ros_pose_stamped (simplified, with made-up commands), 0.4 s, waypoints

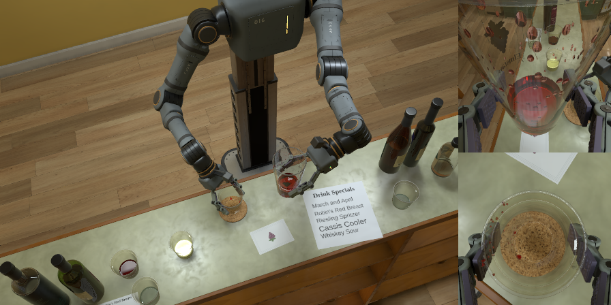R 563 -297 1140, 47 35 -81, 59 -81 0, 76. L 683 -161 1392, 14 -92 -35, -99 -15 0, 70. Camera 1261 -418 2504, -54 10 -83, 30 95 -8
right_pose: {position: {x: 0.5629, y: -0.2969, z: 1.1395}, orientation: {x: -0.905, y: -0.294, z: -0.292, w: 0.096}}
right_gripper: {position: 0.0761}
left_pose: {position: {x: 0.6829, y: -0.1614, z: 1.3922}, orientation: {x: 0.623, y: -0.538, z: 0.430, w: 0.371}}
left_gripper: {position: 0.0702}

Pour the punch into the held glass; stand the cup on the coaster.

right_pose: {position: {x: 0.5624, y: -0.2972, z: 1.1171}, orientation: {x: -0.905, y: -0.295, z: -0.292, w: 0.095}}
right_gripper: {position: 0.0746}
left_pose: {position: {x: 0.6822, y: -0.1614, z: 1.3934}, orientation: {x: 0.623, y: -0.538, z: 0.431, w: 0.371}}
left_gripper: {position: 0.0584}
